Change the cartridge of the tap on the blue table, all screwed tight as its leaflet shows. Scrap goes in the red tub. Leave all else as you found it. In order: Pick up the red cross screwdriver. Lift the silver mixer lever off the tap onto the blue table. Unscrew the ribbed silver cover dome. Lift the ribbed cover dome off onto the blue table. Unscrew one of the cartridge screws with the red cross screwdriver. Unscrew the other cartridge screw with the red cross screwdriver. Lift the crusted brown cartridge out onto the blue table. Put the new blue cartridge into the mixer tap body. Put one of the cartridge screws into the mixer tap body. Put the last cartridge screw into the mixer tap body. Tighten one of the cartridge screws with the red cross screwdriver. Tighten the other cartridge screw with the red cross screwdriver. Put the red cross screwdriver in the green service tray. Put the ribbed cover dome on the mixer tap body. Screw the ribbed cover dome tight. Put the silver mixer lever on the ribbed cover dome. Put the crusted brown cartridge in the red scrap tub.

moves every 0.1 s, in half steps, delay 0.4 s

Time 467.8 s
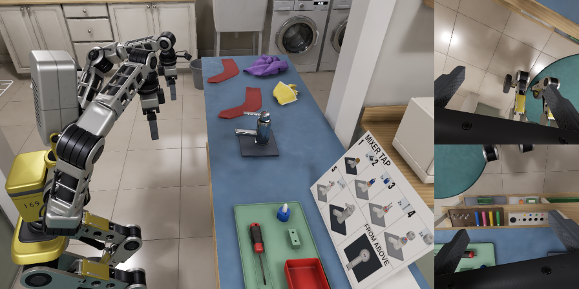C538 R447642455500600500474500596110e421611392 L449664550500600500527500404110e380630555

hold
R500498500 L500498500
R500490500e500490500 L500490500e500490500
R500478500e500478500 L500478500e500478500
R500468500e500466500 L500468500e500466500
R500460500e500460500 L500460500e500460500
R500452500e500456503 L500452500e501456499
R500446500e500456503 L500446500e502454496
R500450500e500458503 L500448500e502454496
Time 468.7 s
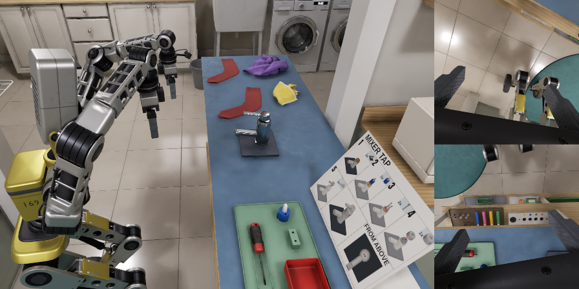C538 R447640455500600500474500596110e421608392 L449662550500600500527500404110e380628555

R500458500e500458500 L500458500e500458500
R500460500e500458500 L500462500e499460501
R500458500e500458500 L500460500e500458500
R500460500e500458500 L500458500e500458500
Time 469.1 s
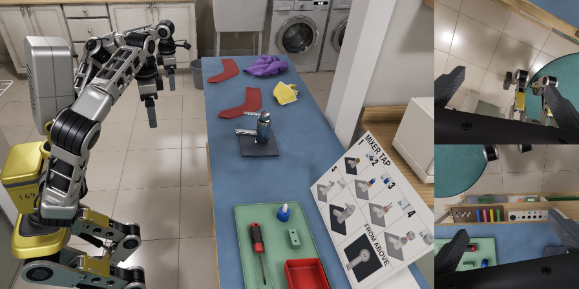C538 R447630455500600500474500597110e421600393 L449652550500600500527500404110e380618554

R500460500e500458500 L500458500e500458500
R500456500e500458500 L500458500e500458500
R500458500e500458500 L500458500e500458500
R500458500e500458500 L500458500e500458500
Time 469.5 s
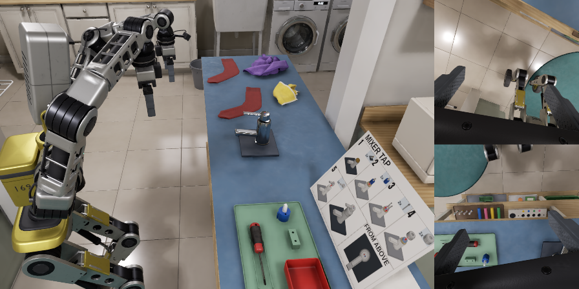C538 R447622455499600500474500596110e421591393 L449644550500600500527500404110e380609554

R500460500e501458499 L500460500e499458501
R500456500e500458500 L500456500e500458500
R500460500e500458500 L500460500e500460500
R500458500e500458500 L500460500e500458500
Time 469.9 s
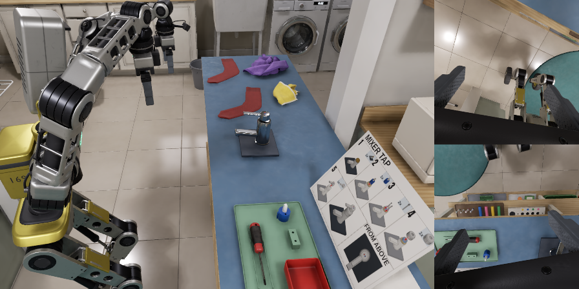C538 R447612455500600500474500596110e421582393 L449633550500600500527500404110e380600554

R500458500e500458500 L500458500e500458500
R500458500e500458500 L500456500e500458500
R500460500e500458500 L500460500e500458500
R500460500e500458500 L500460500e500458500
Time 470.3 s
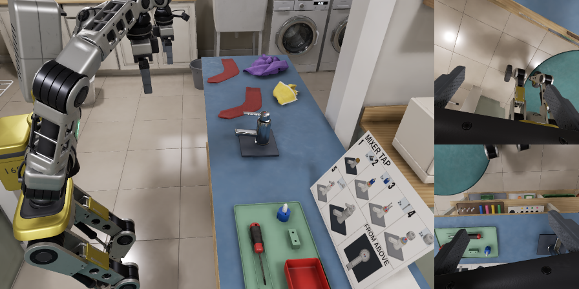C538 R447603455500600500474500596110e421573393 L449624550500600500527500404110e380591554

R500462500e501458499 L500462500e499460501
R500470500e502458496 L500470500e498462504
R500480500e502470496 L500480500e498474504
Re500486497 Le500488503
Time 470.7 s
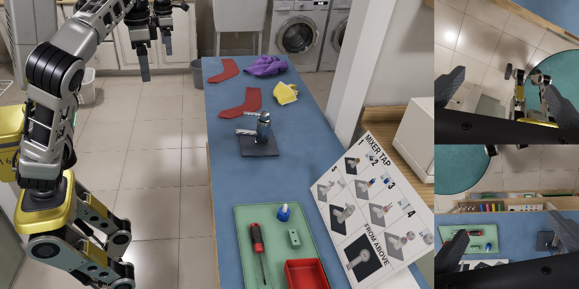C538 R447595455500600500474500596110e421564393 L449616550500600500527500404110e380582554

hold
hold
hold
hold
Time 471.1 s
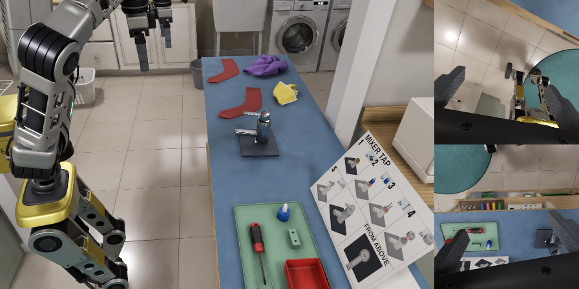C538 R447588455500600500474500596110e421556392 L449609550500600500527500404110e380575555

B500500497
B500500487
B500500471
L503500497 B500500456
R502500496 B500500443
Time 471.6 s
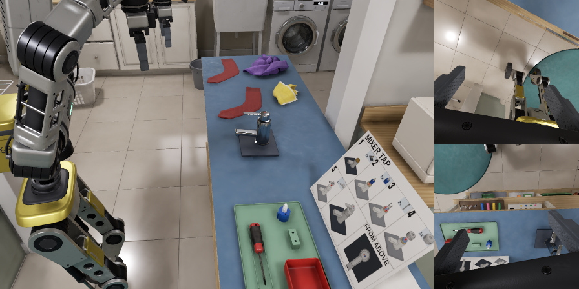C538 R447587455500600500474500597110e421555392 L449609550500600500527500404110e380575555

B500500434
B500500429
B500500428
B500500431
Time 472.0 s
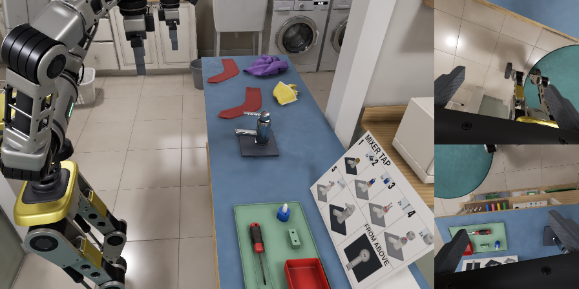C538 R448587447500600500483500599110e417555388 L458609541500600500517500401110e388575553

B500500438
B500500449
B500500462
B500500477
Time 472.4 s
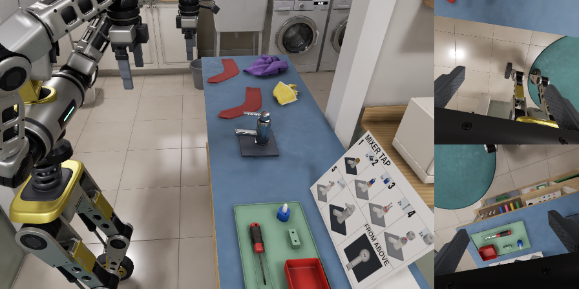C538 R447587431500600500501500600110e404555377 L474609521500600500499500400110e410574546

R500500503 B502500492
L498500504 B511500500
R503500503 L500500503 B524500502
B538500501
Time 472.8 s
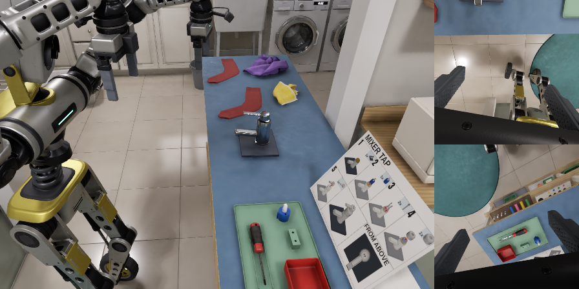C538 R443587417500600500518500598110e393555372 L485609502500600501482501402110e425574537

B550500500
B558500500
B562500500
B562500500
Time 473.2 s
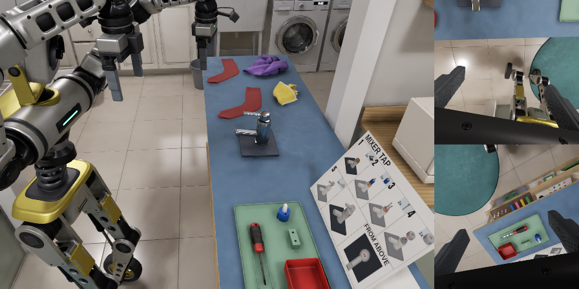C538 R449587416500600500518500598110e396555371 L491608501500600500482500402110e430575536

B559500500
B551500501
B541500501
B528500500
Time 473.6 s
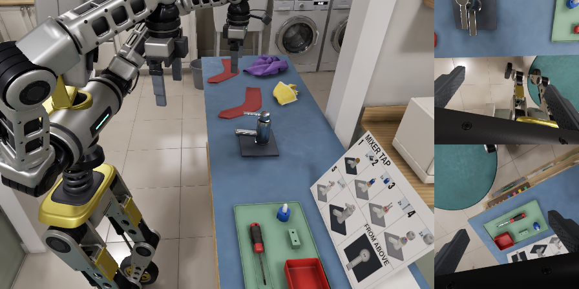C538 R474587411500600500518500598110e419555367 L516609496500600500482500402110e453575531

B514500500
hold
hold
hold
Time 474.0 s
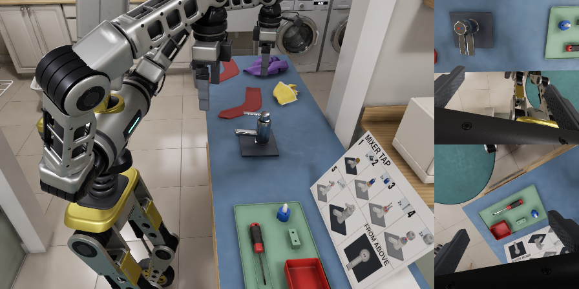C538 R495587408499600500518500598110e442555363 L537609493500600500482500402110e475575527

hold
hold
hold
hold
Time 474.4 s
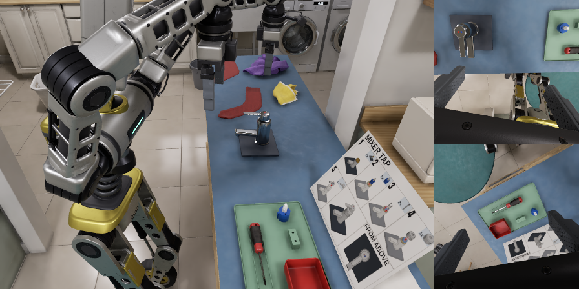C538 R496587408500600500518500598110e445555362 L538609492500600500482500402110e479574527

R507524502500508500460
R515552502500518500460
R524580502500526500460e522514480
R530594502500530500489e529520478
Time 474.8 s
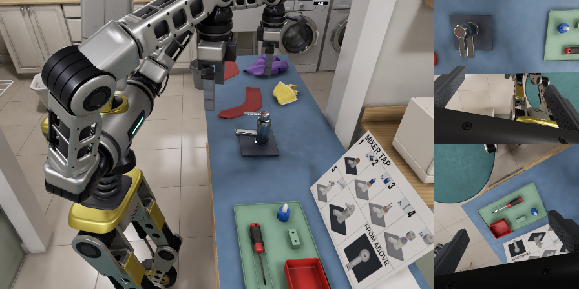C538 R496587408500600500518500598110e445555362 L538609492500600500482500402110e478574527

R530602502500534500500e538526479
R531602504500534500500
R530602505501534499500
R530602505501534499500
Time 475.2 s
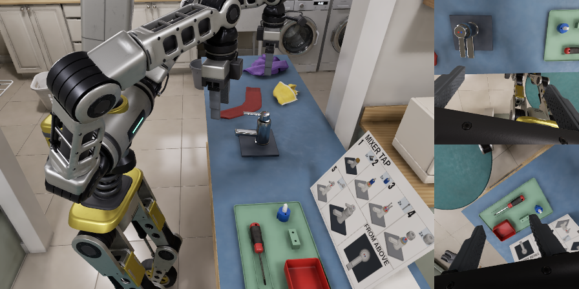C538 R499597408500600500529500596061e447557360 L538609492500600500482500402110e479574527

R530602502500534500500e532516514
R531602504500534500500e533516521
R531602504500534500500e537520523
R531602504500534500500e546532514
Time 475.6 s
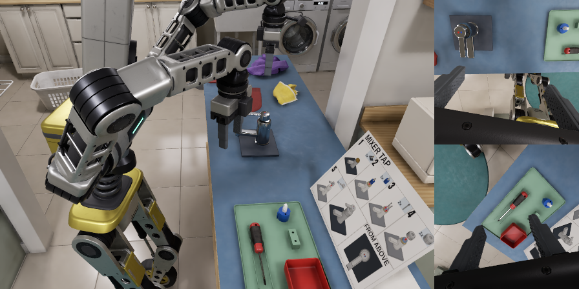C538 R506622409500600500555500584060e455562357 L538609492500600500482500402110e479575527

R530602502501534499500e552544506
R531602504501534499500e555554501
R531602504499534499500e557562502
R531602504499534499500e555572498
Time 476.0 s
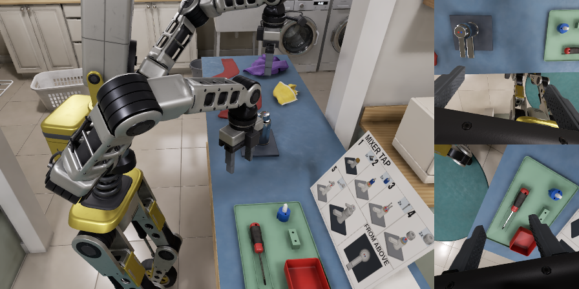C538 R513644410499600500574501567060e463566361 L538609492500600500482500402110e479574527

R531602504501534499500e551576499
R531602504501534499500e547580500
R530598505501534499500e541580503
R527592505500532500500e534578507
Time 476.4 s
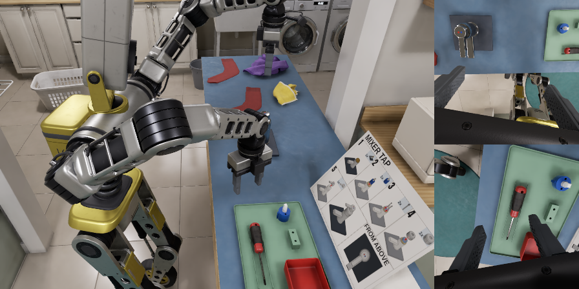C538 R519666410499600499589501546060e475577362 L538609492500600500482500402110e479574527

R523572504499524499500e524560511
R515552502499516499500e515544508
R508526500500510497500
hold
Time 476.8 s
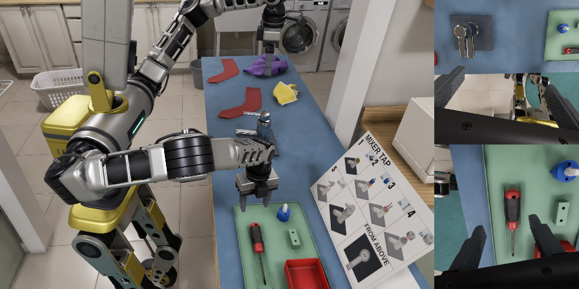C538 R526687411499600500597500522060e485594363 L538609492500600500482500402110e479574527

R501500499
hold
R500502497
R501512483501502501500e501518480
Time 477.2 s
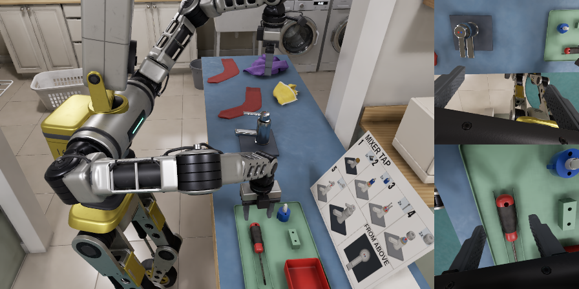C538 R528697412500600500599500511060e489604364 L538609492500600500482500402110e479575527

R501528466501504501500e500532465
R503546448500506500500e497538459
R503558442500508500500e496548457
R500562459e498550472
R501558483e503542494
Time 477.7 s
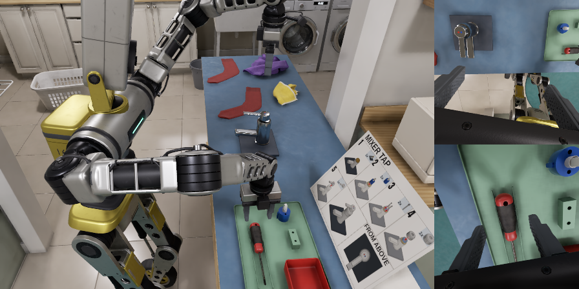C538 R529698410500600500599500511060e489606363 L538609492500600500482500402110e479574527

R500546497499502499500e503536500
R500534500e503528503
R500518500500500500500e501518501
R500506500
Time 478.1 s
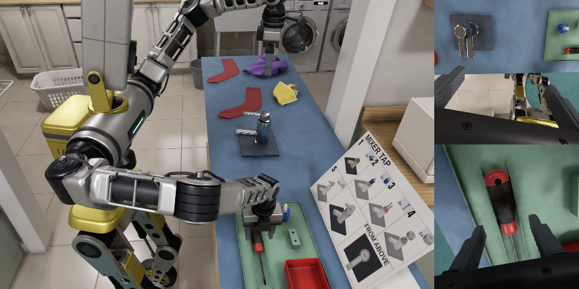C538 R529709400500600500600500507060e488615355 L538609492500600500482500402110e479575527

hold
hold
R500500500500500500460
R500500500500500500460
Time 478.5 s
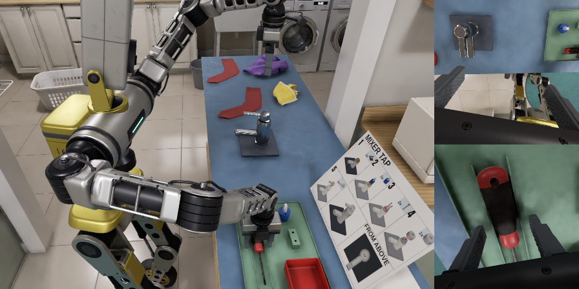C538 R529717400500600500600500506060e489621355 L538609492500600500482500402110e479574527

R500500500500500500460
R500500500500500500471
hold
hold
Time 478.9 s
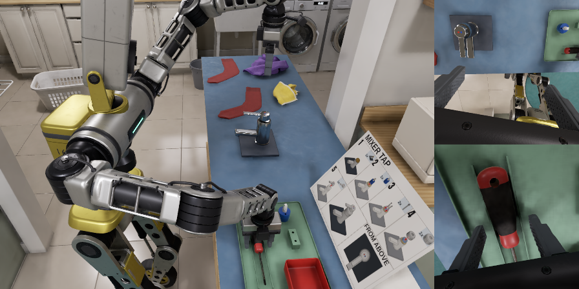C538 R529716400500600500600500506055e489621355 L538609492500600500482500402110e479574527

R500480500
R500460500
R500442500
R500432500
R500414500
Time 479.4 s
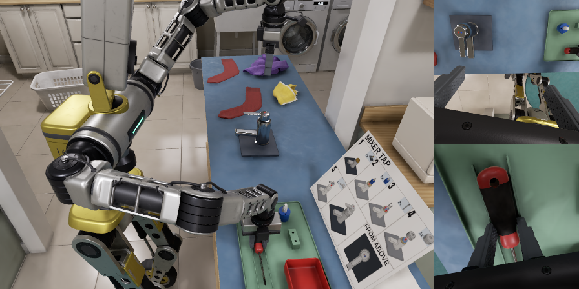C538 R529716399500600500600500506029e489621355 L538609492500600500482500402110e479574527

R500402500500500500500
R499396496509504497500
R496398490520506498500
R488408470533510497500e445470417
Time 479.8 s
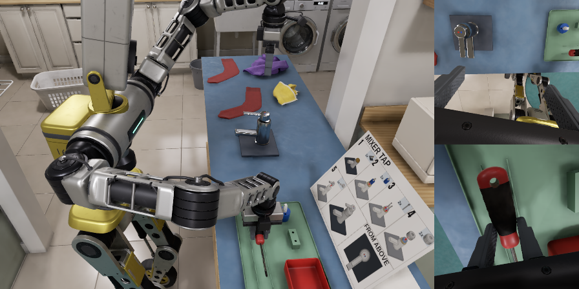C538 R529703400500600500600500506029e487615353 L538609492500600500482500402110e479574527

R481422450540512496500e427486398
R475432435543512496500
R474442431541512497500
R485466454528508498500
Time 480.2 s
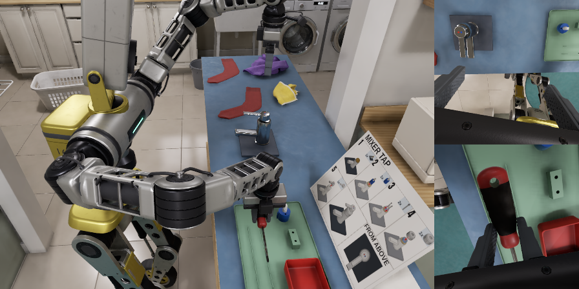C538 R529684399502600507600498504029e482604345 L538609492500600500482500402110e479574527

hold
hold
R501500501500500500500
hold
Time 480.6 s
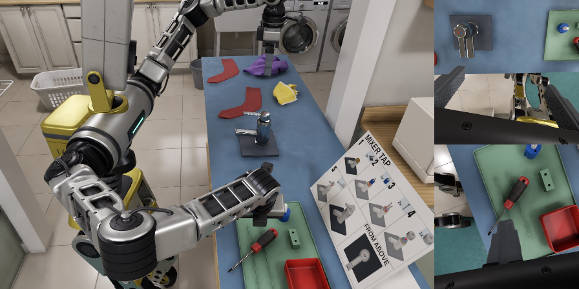C538 R524668385508592538600495492000e464604323 L538609492500600500482500402110e479574527

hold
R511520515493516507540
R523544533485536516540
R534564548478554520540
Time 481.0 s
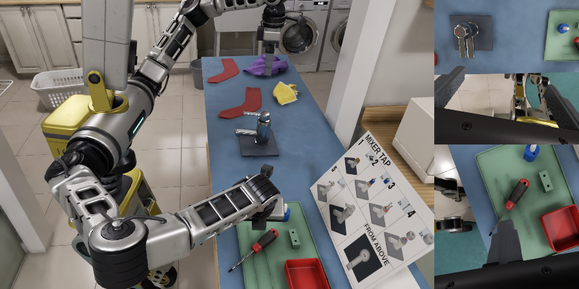C538 R523667384508591540600495492000e461606320 L538609492500600500482500402110e479574527

R541574555474566522520
R542576557473570517500
R541572555474568513500e571502617
R534560545478556509500
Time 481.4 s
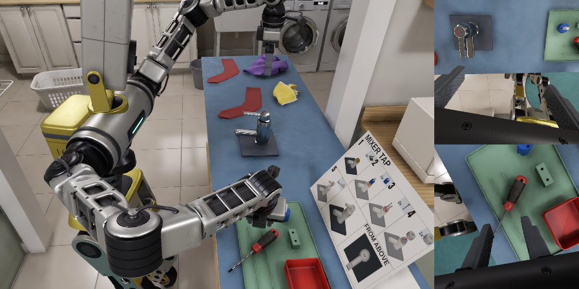C538 R527673389507594533597501475052e466605325 L538609492500600500482500402110e479574527

R523542533484540504500
R512522516490520501500
R504506504497506500500
hold
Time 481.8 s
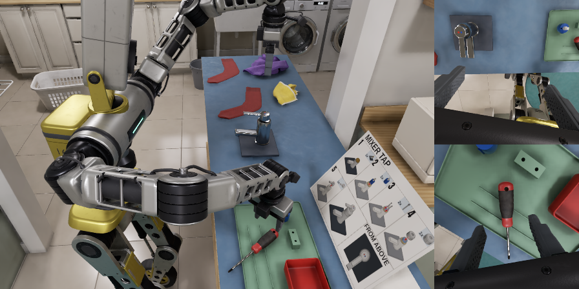C538 R535689400505599510573503432060e483604347 L538609492500600501482500402110e479574527

hold
R490518493
R478538482
R467558473e495530469
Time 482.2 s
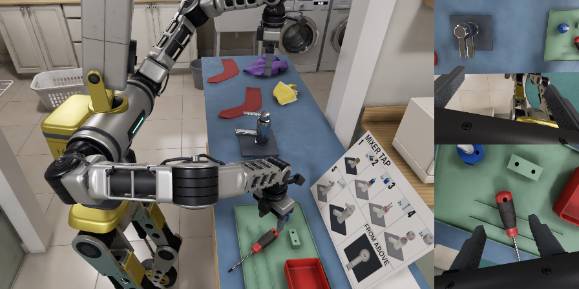C538 R537693403505600504564500423060e487606357 L538609492500600500482500402110e479574527

R467568473e496542466
R477570481e499554476
R490562493e503552492
R499548499
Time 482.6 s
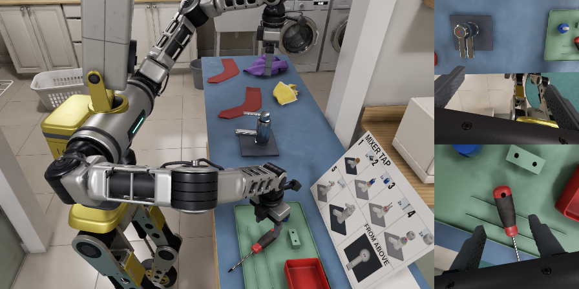C538 R534698401505600504564500423060e487607355 L538609492500600500482500402110e479574527

R500532500
R500516500
hold
hold
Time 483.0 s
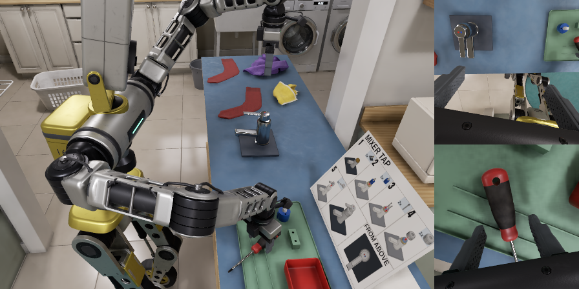C538 R530712398505600504564500423060e487617350 L538609492500600500482500402110e479575527

R500500500
R500500500500500500460
R500500500500500500460
R500500500500500500460
R500500500500500500470
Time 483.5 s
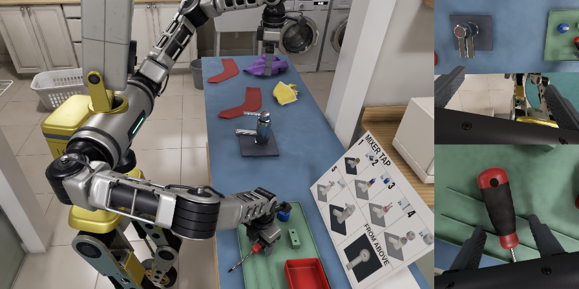C538 R530715398505600504564500423060e487620351 L538609492500600500482500402110e479575527

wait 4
R500480500
R500460500
R500442500
R500434500
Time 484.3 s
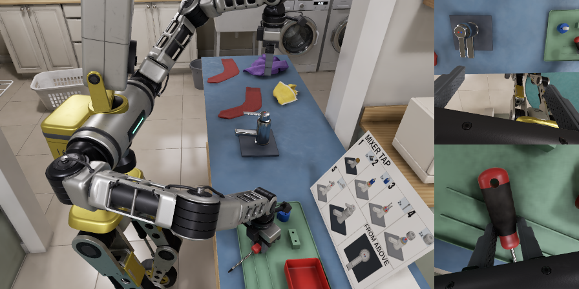C538 R530715398505600504564500423029e487620351 L538609492500600500482500402110e479575527

R500418500
R499406499500498500500
R497400497507490499500
R495402488517482498500
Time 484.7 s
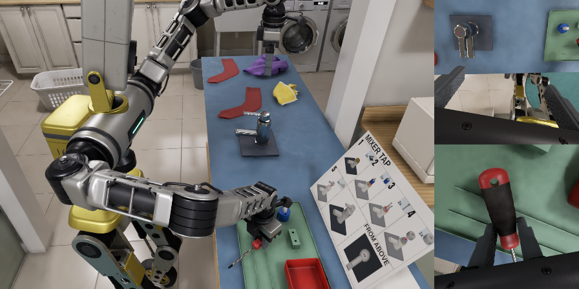C538 R530708398505600504564500423029e486616349 L538609492500600500482500402110e479575527

R488412470529472493500
R480422453536466489500
R474432440537462484500
R471440434536462483500
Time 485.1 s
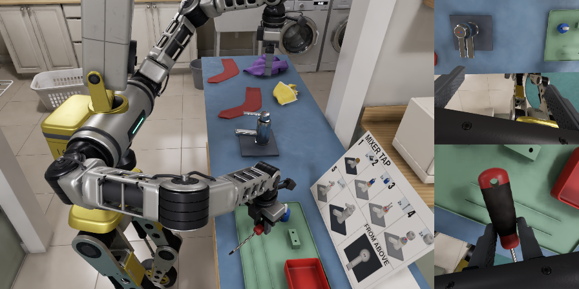C538 R530689397505600506566501425029e482606345 L538609492500600500482500402110e479575527

R470444430535464481500e409530423
R471444428535464479500e412530437
R471444431535466476500
R474448437532470476500
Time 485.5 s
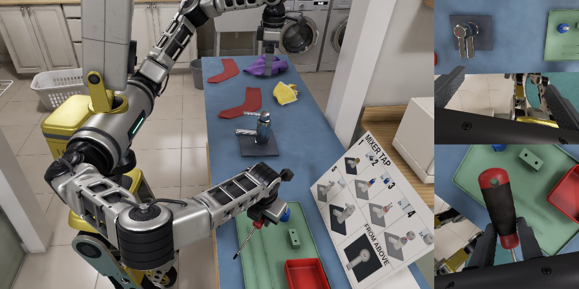C538 R527673390509596528580510441029e467606325 L538609492500600500482500402110e479575527

R481458450525478480500
R486470464517484486500
R492484483
R497496494503498497500
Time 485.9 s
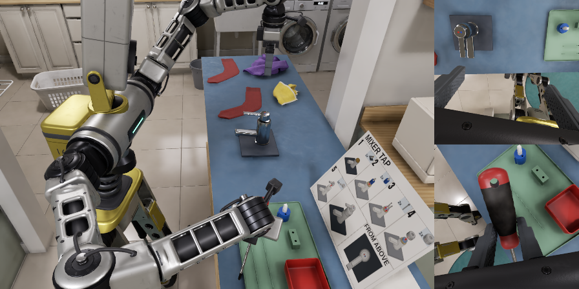C538 R520660374512581557595508470029e448613311 L538609492500600500482500402110e479575527

hold
hold
hold
L500500503
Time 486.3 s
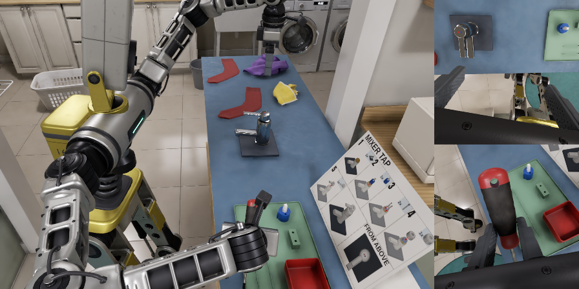C538 R517653365512571569598501482029e440616308 L538609492500600500482500402110e479574527

L500498508500498500500
L498494518501496499500
L498492527502492496500
L496490537503490494500e478494515
L495488548503488494500e473492515
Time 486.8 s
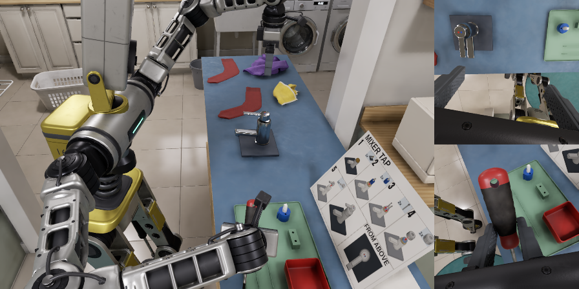C538 R517653365513571570598500482029e440617308 L538609492500600500482500402110e479575527

L492486556502486493500e470494520
L489486565502484493500e468498524
L486486570502482493500e464498526
L482488577502480493500e459500527
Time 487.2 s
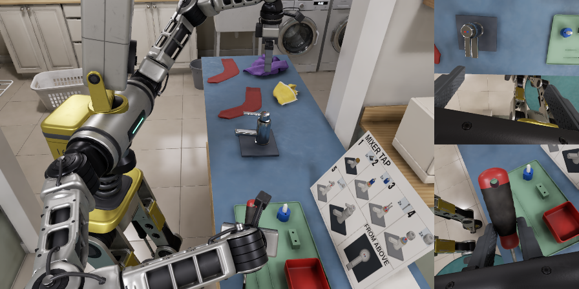C538 R517653365513571570598500482029e440616308 L538607498502600502487502401110e476574529

L477490584502478493500e457504530
L473494588500478494500e455510534
L468500592499478496500e453514535
L464506594496478496500e451518535
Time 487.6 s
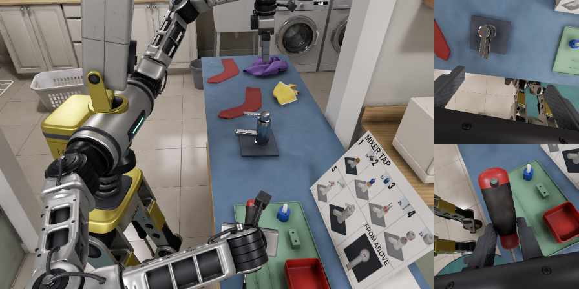C538 R517653366513571570598500482029e440616308 L536604511507600503499503400110e469574534

L461514591496476496500e449524536
L459522588494478497500e452530537
L459532585493480498500e453534535
L459542579492480500500e458540534
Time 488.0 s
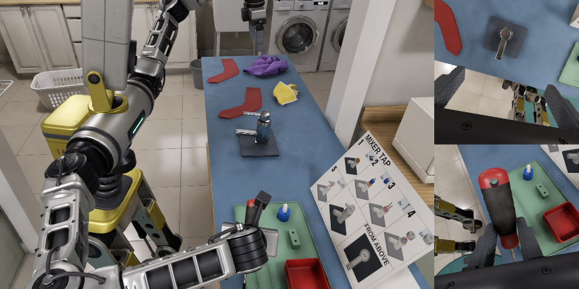C538 R517653365513571570598500482029e440616308 L530603530511599504515503401110e459576541

L461552569490482501500e462546533
L465560560489484502500e468552530
L470566550487488504500e474554527
L476572539488492505500e482556525
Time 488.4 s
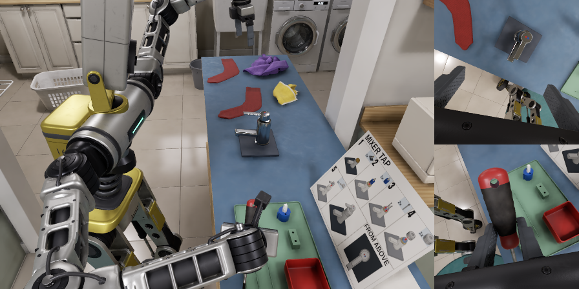C538 R517653365513571570598500482029e440616308 L521608549513599501531497405110e448582549

L484576526488494505500e488558522
L492576512488498505500e496560520
L500574500488502505500e504556516
L507572490490504507500e511556512
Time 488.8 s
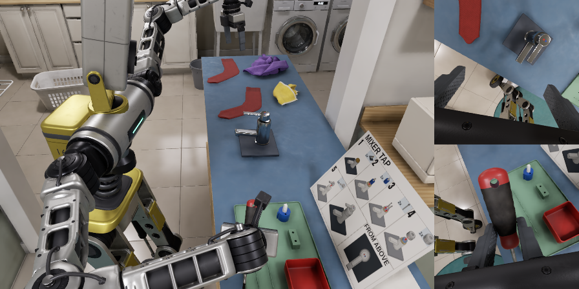C538 R517653365513571570598500482029e440617308 L514620562512599494542489410110e441593556

L513568482491506505500e517554509
L521562475494510505500e525552507
L525554468496512504500e531544504
L528546463496514504500e533532500
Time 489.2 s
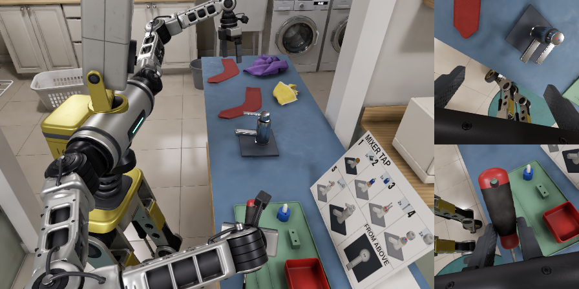C538 R517653366513571570598500482029e440616308 L512636565509598485544483412110e440605560

L530540461498514504500e535528500
L531532460503516503500e537522496
L533522459504516502500e538516494
L531516460506516500500
